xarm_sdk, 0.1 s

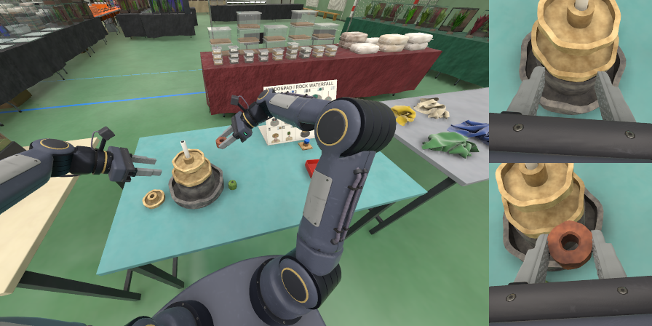R 533 -129 202, 17 75 -64, 97 -23 0, 42. L 496 119 197, 20 -74 -64, -97 -26 0, 52. Base. Head -21 47. Camera 47 -29 606, 63 -25 -73, -37 -93 0
right.set_servo_cartesian([533.4, -129.3, 202.3, -179.6, -50.0, 76.4])
right.set_gripper_position(322)
left.set_servo_cartesian([496.2, 119.0, 196.7, -179.9, -49.9, -75.3])
left.set_gripper_position(403)
base.move(0.0, 0.0, 0.0)
head.move(-21.5, 47.0)

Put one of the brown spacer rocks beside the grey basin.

right.set_servo_cartesian([534.2, -137.8, 151.6, -179.7, -49.8, 76.4])
right.set_gripper_position(252)
left.set_servo_cartesian([497.2, 94.4, 216.0, -180.0, -50.0, -75.3])
left.set_gripper_position(426)
base.move(0.1, 0.1, 0.0)
